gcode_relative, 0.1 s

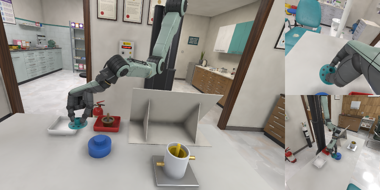R 592 -445 148, 33 -9 -94, -25 -97 1, 10, tips 20 35 148, 22 73 151, 8 54 77, -13 50 68. Base. Camera 1063 -243 445, -93 9 -35, 5 99 10

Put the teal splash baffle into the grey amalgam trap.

G91 G1 X8.0 Y19.8 Z9.4 A-0.1 B-0.2 C-0.8 S0.0
M100 (ring) 0.0 1.9 -0.7
